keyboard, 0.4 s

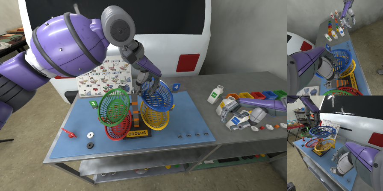R 302 333 209, -45 87 -22, -44 0 90, 17, tips 15 31 124, 24 63 125, 6 63 125, -10 40 66. L 8 266 298, -17 98 -8, -88 -19 -43, 22, tips 15 -28 125, 24 -65 126, 6 -65 125, -10 -41 66. Base. Head -6 44. Camera 1388, 0 69 72, 100 0 0

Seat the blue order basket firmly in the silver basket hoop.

R> x1 L> a4 f26 s2
